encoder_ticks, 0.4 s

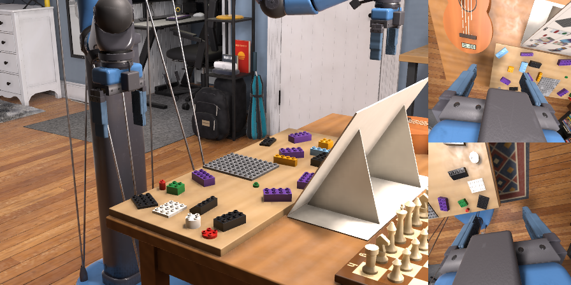R joints 35 -3 116 0 -114 -35, 338 -402 230, 0 0 -100, 0 -100 0, 94. L joints 17 30 82 0 -112 -17, 568 370 294, 0 0 -100, 0 -100 0, 94. Torso joints 807. Base. Camera 1198 -1174 561, -59 74 -31, 78 62 -1
2444,2019,3366,2045,755,1651,94,2243,2390,2980,2046,769,1852,94,807,0,0,2048

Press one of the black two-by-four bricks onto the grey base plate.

2444,2022,3375,2045,744,1650,94,2244,2393,2989,2046,759,1851,94,765,0,0,2048
